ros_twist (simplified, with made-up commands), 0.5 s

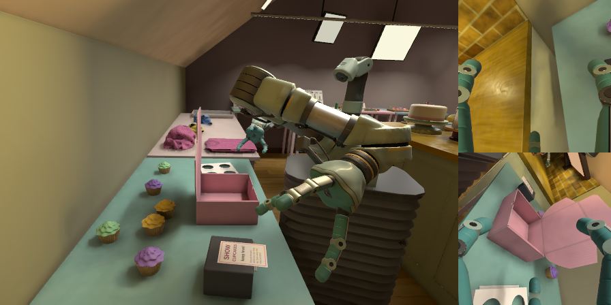R 396 -92 191, -2 98 -20, 88 12 47, 120, tips 0 -68 147, 59 34 147, -59 34 147. L 199 619 255, 63 59 -50, 61 -78 -16, 142, tips 0 82 147, 71 -41 147, -71 -41 147. Base. Camera 204 961 480, 26 -92 -30, -96 -28 4

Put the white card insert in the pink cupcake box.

right_twist: {linear: {x: 0.076, y: -0.032, z: -0.037}, angular: {x: -0.59, y: -0.26, z: 0.33}}
right_gripper: {position: 0.086}
right_thumb: {thumb_x: 0.000, thumb_y: 0.019, thumb_z: 0.004}
right_index: {index_x: -0.039, index_y: -0.021, index_z: 0.001}
right_middle: {middle_x: 0.039, middle_y: -0.021, middle_z: 0.001}
left_twist: {linear: {x: 0.000, y: 0.000, z: 0.000}, angular: {x: 0.00, y: 0.00, z: 0.00}}
left_gripper: {position: 0.142}
left_thumb: {thumb_x: 0.000, thumb_y: 0.000, thumb_z: 0.000}
left_index: {index_x: 0.000, index_y: 0.000, index_z: 0.000}
left_middle: {middle_x: 0.000, middle_y: 0.000, middle_z: 0.000}
cmd_vel: {linear: {x: 0.000, y: 0.000}, angular: {z: 0.000}}
